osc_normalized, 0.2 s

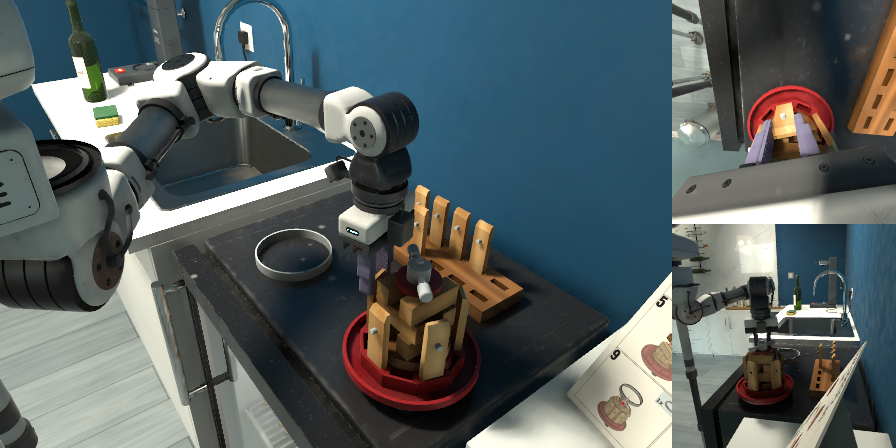R 578 -138 131, 0 0 -100, 98 19 0, 29. Base. Camera 175 -510 568, 56 63 -54, 75 -67 0

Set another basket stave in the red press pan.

[0.000, 0.000, -0.007, 0.000, 0.000, 0.000, 0.20, 0.000, 0.000, 0.000]
